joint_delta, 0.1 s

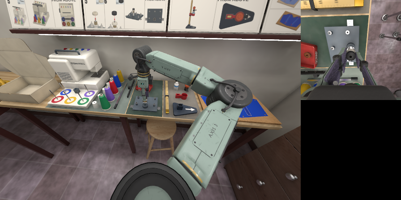R joints 47 104 -78 105 -74 98 -25, 695 65 104, 0 0 -100, -100 8 0, 25. Torso joints 559. Camera 238 5 513, 72 4 -69, 6 -100 0

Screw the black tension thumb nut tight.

R500503498500502497527475
